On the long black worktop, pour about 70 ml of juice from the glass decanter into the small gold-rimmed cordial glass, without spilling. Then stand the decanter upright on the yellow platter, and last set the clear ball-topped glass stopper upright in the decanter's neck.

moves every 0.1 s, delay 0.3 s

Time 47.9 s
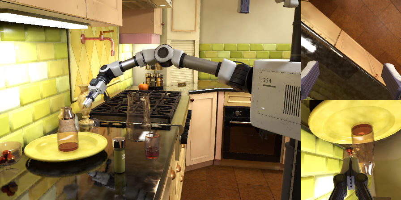C512 R424569567465561429588496453000e518513593 L555483390500600500549500413096e621455426

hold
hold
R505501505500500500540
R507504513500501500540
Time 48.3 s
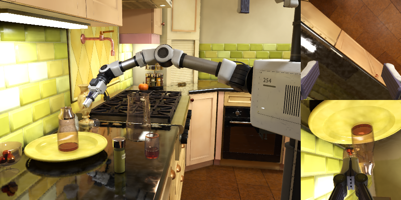C512 R424569567465561429588496453000e518513593 L555483390500600500549500413096e621455426

R511508522501501500540
R514511529501501500540
R516514537501501500540
R518517543501502500536
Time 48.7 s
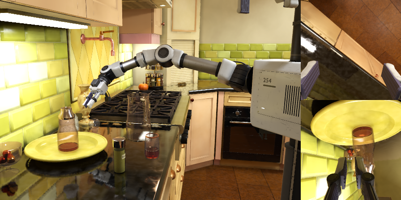C512 R425570571464561430588496452026e519513595 L555483390500600500549500413096e621455426

R518517545502502500500
R518518543502502499500
R515519536503502499500
R510520526504503500500
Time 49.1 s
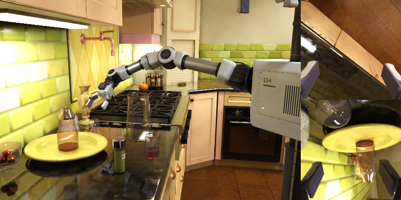C512 R431577587463562431587497450089e523516604 L555483390500600500549500413096e621455426

R504516511504503500500
R501512499504502500500
R500505496
R501500497501501500500
